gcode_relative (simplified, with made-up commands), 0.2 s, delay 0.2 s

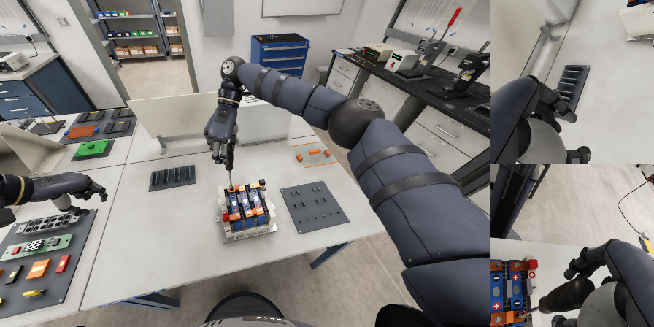R 506 30 305, -1 0 -100, -91 42 1, 44, tips 15 17 124, 24 76 125, 6 77 125, -10 40 66, -21 40 59. L 390 401 242, 0 0 -100, -82 57 0, 19, tips 15 -23 125, 16 -70 125, 6 -43 74, -10 -40 66, -21 -39 59. Base. Camera 129 -3 675, 67 -4 -74, -5 -100 0

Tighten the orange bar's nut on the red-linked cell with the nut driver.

T1 G91 G1 X0.0 Y0.0 Z0.0 A0.0 B0.0 C0.0 S36.1
T1 M100 (thumb) 0.1 4.0 0.0
T1 M100 (index) 0.0 -4.9 0.0
T1 M100 (middle) 0.0 -3.2 0.1
T2 G91 G1 X0.0 Y0.0 Z0.0 A0.0 B0.0 C0.0 S18.6
